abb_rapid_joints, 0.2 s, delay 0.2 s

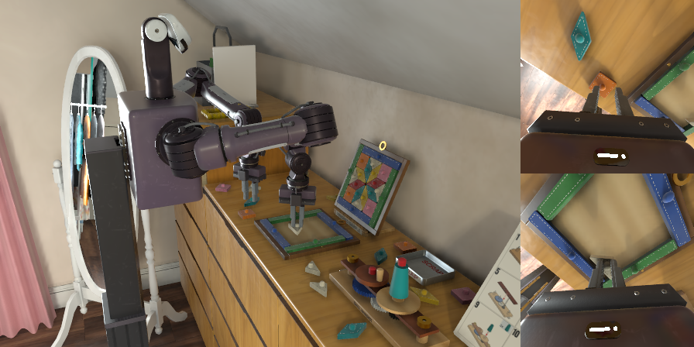R joints 101 17 -114 100 -68 7 -65, 444 -36 1098, 0 0 -100, 84 -55 0, 13. L joints 108 53 -121 126 -69 -2 14, 373 206 1101, 1 -1 -100, 55 -83 1, 29. Torso joints 935. Base. Camera -130 -1228 1759, 33 88 -35, 93 -36 -2
T_ROB_R: MoveAbsJ [101.5,16.9,-113.8,99.8,-67.8,7.0,-64.9], vmax, fine, tool0;
T_ROB_R: g_MoveTo 12.9;
T_ROB_L: MoveAbsJ [107.5,52.8,-121.1,126.0,-69.4,-1.8,13.5], vmax, fine, tool0;
T_ROB_L: g_MoveTo 28.5;
Set_torso [934.7];
Set_base [0.0,0.0,0.0];

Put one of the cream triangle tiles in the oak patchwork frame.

T_ROB_R: MoveAbsJ [99.0,11.2,-112.3,99.1,-67.9,5.2,-58.4], vmax, fine, tool0;
T_ROB_R: g_MoveTo 0.0;
T_ROB_L: MoveAbsJ [114.1,73.4,-127.6,124.5,-73.9,-3.2,-12.3], vmax, fine, tool0;
